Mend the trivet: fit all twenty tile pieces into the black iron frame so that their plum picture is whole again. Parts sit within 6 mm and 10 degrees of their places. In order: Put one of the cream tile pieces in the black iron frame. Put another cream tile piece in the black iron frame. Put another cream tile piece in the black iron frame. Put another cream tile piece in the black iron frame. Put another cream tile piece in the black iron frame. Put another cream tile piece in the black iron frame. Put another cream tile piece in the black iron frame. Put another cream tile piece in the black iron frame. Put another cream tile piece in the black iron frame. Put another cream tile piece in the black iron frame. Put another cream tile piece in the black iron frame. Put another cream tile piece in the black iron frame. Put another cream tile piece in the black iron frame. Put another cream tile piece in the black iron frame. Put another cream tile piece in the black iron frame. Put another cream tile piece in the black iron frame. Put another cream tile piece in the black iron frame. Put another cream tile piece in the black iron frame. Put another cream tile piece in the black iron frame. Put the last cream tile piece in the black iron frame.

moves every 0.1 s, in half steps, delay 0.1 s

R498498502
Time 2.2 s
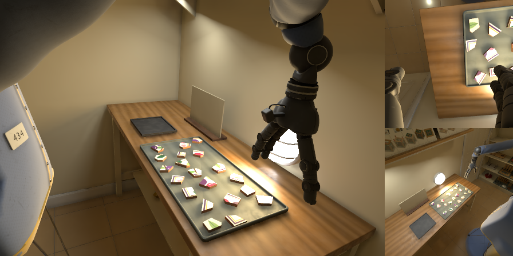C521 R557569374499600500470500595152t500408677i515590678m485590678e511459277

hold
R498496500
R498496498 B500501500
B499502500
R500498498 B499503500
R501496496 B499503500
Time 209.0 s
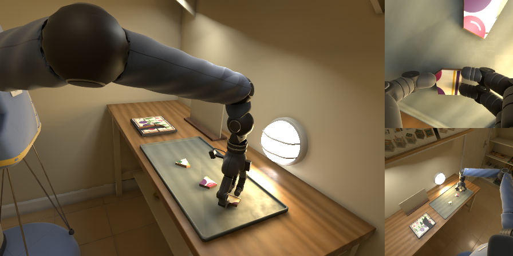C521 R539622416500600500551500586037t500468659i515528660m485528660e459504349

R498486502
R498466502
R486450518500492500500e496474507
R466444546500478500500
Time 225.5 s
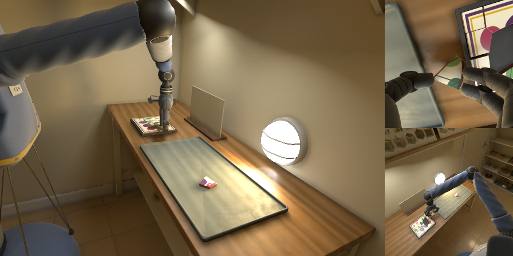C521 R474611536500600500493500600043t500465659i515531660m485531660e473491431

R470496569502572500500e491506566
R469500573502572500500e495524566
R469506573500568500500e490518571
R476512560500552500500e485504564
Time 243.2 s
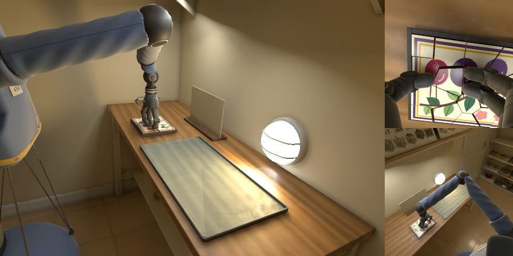C521 R454617556500600500448500586046t500465659i515533660m485534661e469494455

R498450502i500501500
R498468502
hold
hold
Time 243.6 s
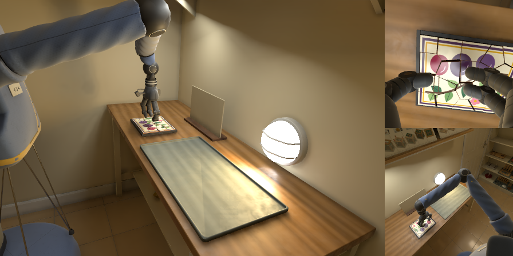C521 R454607556501600500448500586049t500463659i515535661m485535661e467487453

hold
hold
hold
R498480510497500504500t500497507i500508513m500508513
R498462520496500507500t500486517i500516517m500516517e479466524
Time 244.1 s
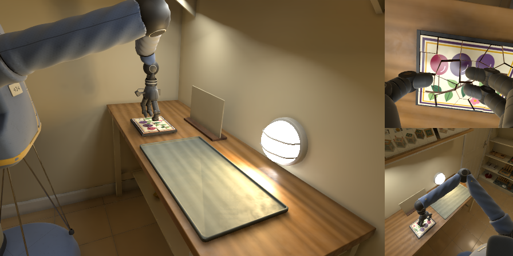C521 R454608556500600500448500586049t500463659i515535661m485535661e467487453

R500442533493500513500t500477515i500517512m500517512e461440541
R500426539488500518500t500472509i500519505m500519505e457446555
R500420541488500520500t500473503i500526502m500522502e448446565
R500424541488500520500t500474500i500526502m500528502e446450569
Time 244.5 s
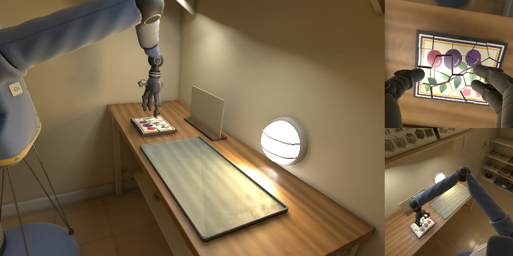C521 R454596561491599495448500586091t500440677i515555677m485555677e460477461

R500436533491500515500t500479500i500527500m500522502e453464560
R497456524494500509500e462474546
R498478512i500509499m500510499e476484528
R497490504t500495499
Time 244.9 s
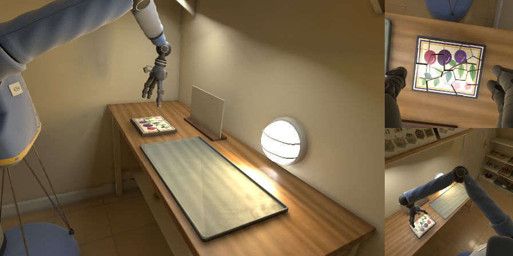C521 R453583568480597488448500586152t500411678i515589678m485585679e449467473

R500496500500500500500t500498499
hold
hold
hold
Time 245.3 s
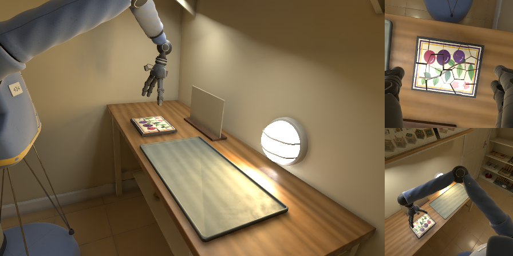C521 R454582569480597488448500585152t500408677i515590678m485590678e449467473

hold
hold
hold
hold
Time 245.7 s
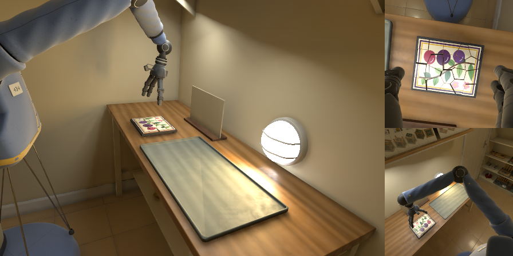C521 R453582569480597488448500585152t500409677i515590678m485590678e449467473

hold
hold
hold
hold
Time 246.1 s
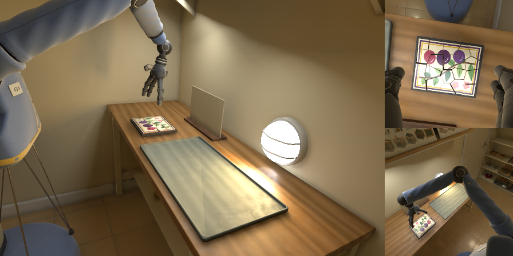C521 R454582569480597488448500585152t500409677i515590678m485590678e449467473

done
